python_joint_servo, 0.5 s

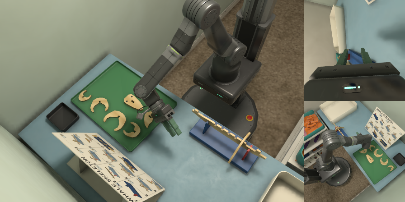R joints 11 38 82 63 76 143, 566 64 136, 16 85 -50, 8 -52 -85, 41. Torso joints 355. Base. Camera 951 363 1185, -36 -39 -85, -65 75 -7
arm.servo_j([0.200, 0.670, 1.429, 1.103, 1.326, 2.492])
arm.gripper.move(0.041)
torso.move(0.355)
base.move(0.000, 0.000, 0.000)

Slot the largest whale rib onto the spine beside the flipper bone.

arm.servo_j([0.319, 0.619, 1.465, 1.025, 1.108, 2.261])
